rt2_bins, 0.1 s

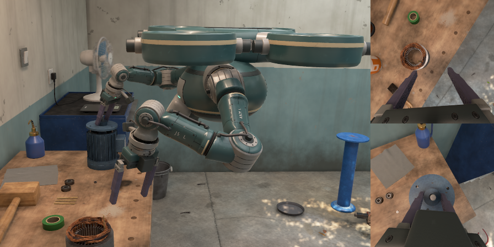R 440 -319 192, 36 -23 -90, -52 -85 1, 43. L 277 348 179, 24 -19 -95, -80 -59 -8, 80. Camera 201 1247 612, -6 -96 -26, -100 6 2

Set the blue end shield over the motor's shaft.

0 129 128 124 129 128 128 148 128 128 128 128 128 128 0
